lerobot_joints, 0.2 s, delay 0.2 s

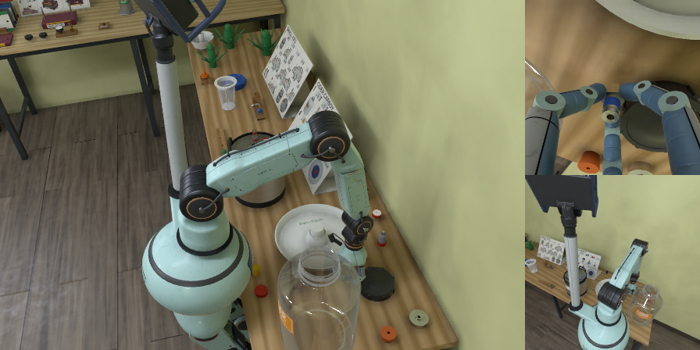R joints 6 56 109 -19 15 12, 414 -70 53, -8 -8 -99, 100 0 -8, 17, tips 0 -16 146, 14 9 146, -15 9 146. Torso joints 318. Base. Camera 7 -1027 1460, 11 73 -67, 98 -21 -6
{"j1.pos": 6.1, "j2.pos": 56.4, "j3.pos": 109.0, "j4.pos": -19.0, "j5.pos": 15.1, "j6.pos": 12.4, "grip.pos": 12, "thumb_x.pos": 0.0, "thumb_y.pos": -15.9, "thumb_z.pos": 146.1, "index_x.pos": 14.4, "index_y.pos": 8.6, "index_z.pos": 146.0, "middle_x.pos": -14.9, "middle_y.pos": 8.6, "middle_z.pos": 146.0, "t1.pos": 317.6, "forward.pos": 0.0, "left.pos": 0.0, "turn_left.pos": 0.0}

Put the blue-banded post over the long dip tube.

{"j1.pos": -3.9, "j2.pos": 46.2, "j3.pos": 117.6, "j4.pos": -26.9, "j5.pos": 14.4, "j6.pos": -5.4, "grip.pos": 2, "thumb_x.pos": 0.0, "thumb_y.pos": -6.4, "thumb_z.pos": 141.6, "index_x.pos": 2.4, "index_y.pos": 1.1, "index_z.pos": 139.5, "middle_x.pos": -2.9, "middle_y.pos": 2.1, "middle_z.pos": 139.4, "t1.pos": 317.6, "forward.pos": 0.0, "left.pos": -0.1, "turn_left.pos": 0.0}
